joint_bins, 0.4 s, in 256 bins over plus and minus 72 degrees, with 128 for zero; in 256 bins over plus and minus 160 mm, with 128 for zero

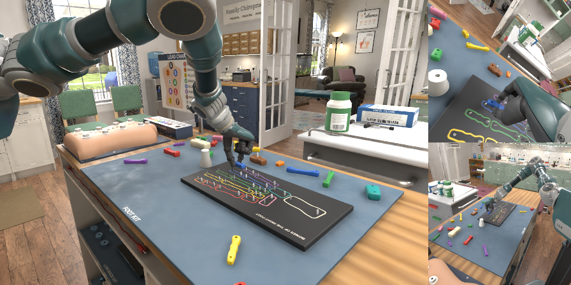R joints 51 119 -89 118 41 -39 88, 273 -575 63, 0 0 -100, 61 -79 0, 3, tips 15 33 124, 16 57 125, 6 45 63, -10 43 56, -22 42 51. Torso joints 722. Base. Camera -478 -523 362, 95 2 -30, 1 -100 -4

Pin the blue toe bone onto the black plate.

129 128 127 128 126 128 130 0 128 128 128 128 128 128 128 128 128 128 128 128 128 128 128 128 128 128 128
